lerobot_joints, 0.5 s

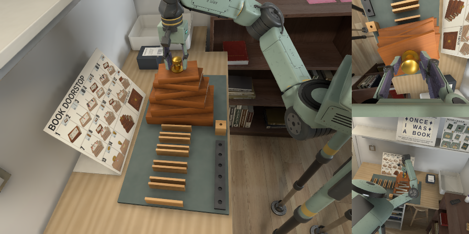R joints 42 115 -63 88 -64 115 -51, 681 60 1115, 1 0 -100, 94 33 1, 46. Torso joints 608. Base. Camera 266 550 1570, 45 -48 -76, -80 -59 -10
{"j1.pos": 42.5, "j2.pos": 114.8, "j3.pos": -62.8, "j4.pos": 88.0, "j5.pos": -63.6, "j6.pos": 115.1, "j7.pos": -51.5, "grip.pos": 38, "t1.pos": 608.1, "forward.pos": 0.0, "left.pos": 0.0, "turn_left.pos": 0.0}

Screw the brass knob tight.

{"j1.pos": 42.3, "j2.pos": 114.5, "j3.pos": -62.6, "j4.pos": 88.1, "j5.pos": -63.9, "j6.pos": 115.4, "j7.pos": -113.3, "grip.pos": 38, "t1.pos": 608.3, "forward.pos": -0.1, "left.pos": 0.0, "turn_left.pos": 0.0}
